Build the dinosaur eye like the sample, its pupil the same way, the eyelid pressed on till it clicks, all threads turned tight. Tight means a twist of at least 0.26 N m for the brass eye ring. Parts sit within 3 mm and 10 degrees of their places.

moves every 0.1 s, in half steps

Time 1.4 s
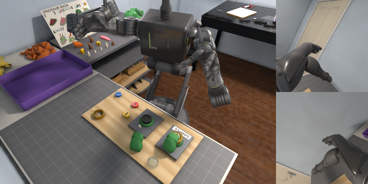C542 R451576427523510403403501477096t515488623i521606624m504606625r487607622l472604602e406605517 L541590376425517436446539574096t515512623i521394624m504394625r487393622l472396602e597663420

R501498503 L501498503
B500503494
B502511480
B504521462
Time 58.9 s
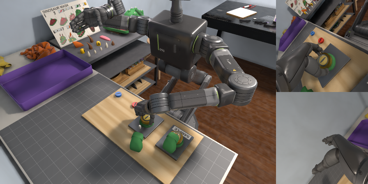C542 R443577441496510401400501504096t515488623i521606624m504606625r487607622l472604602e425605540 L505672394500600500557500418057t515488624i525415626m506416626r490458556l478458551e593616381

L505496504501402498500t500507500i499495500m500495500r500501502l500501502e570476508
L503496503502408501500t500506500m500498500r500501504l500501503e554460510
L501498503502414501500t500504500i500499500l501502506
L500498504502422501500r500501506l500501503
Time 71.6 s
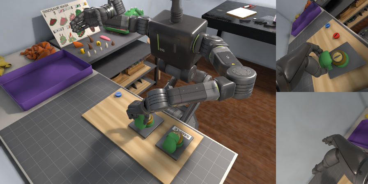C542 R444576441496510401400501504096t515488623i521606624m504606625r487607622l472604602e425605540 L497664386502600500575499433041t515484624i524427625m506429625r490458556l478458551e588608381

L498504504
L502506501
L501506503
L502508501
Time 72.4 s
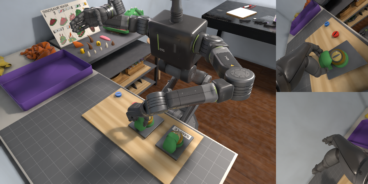C542 R444576441496510401400501504096t515488623i521606624m504606625r487607622l472604602e425605540 L497668386502600500575499433041t515484624i524427625m506429625r490458556l478458551e587610381

L502508501
L502508501
L502506501
hold
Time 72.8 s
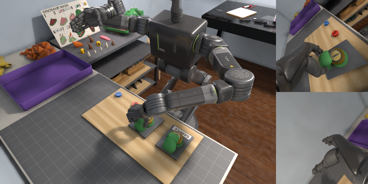C542 R444576441496510401400501504096t515488623i521606624m504606625r487607622l472604602e425605540 L497670386502600500575499433041t515484624i524426625m506429625r490457556l478458551e587611381

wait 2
L502502501
L502506501
L502512501
L502518501
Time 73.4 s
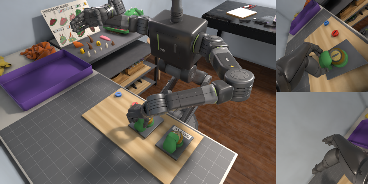C542 R444576441496510401400501504096t515488623i521606624m504606625r487607622l472604602e425605540 L497670386501600500575499434041t515484624i524427625m506429625r490457556l478458551e587612381

L502522501
L502528501
L504532502t503462488i498519495
L504532500501500498500
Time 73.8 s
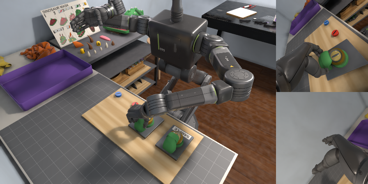C542 R444576441496510401400501504096t515488623i521606624m504606625r487607622l472604602e425605540 L497671387501600500575499434041t515485624i524428625m506430624r490457556l478458551e587612381

L504534500
hold
L504536500
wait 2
L504526500
L504516500
L504508500
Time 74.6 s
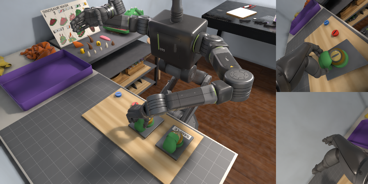C542 R444576441496510401400501504096t515488623i521606624m504606625r487607622l472604602e425605540 L497671387501600500575499434041t515485624i524428625m506430624r490457556l478458551e587612381

L504502500
L504498500
L504496500
hold
